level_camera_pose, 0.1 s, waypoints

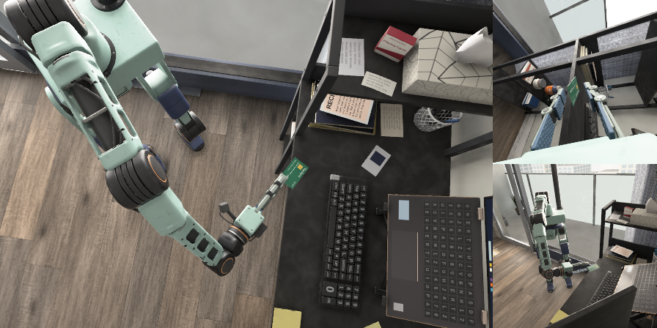R 98 965 128, 61 25 75, 15 -97 20, 46. Camera 986, 0 98 19, 100 0 0
R525741282561525575515403520046

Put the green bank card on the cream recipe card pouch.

R528743286561525575515403520046
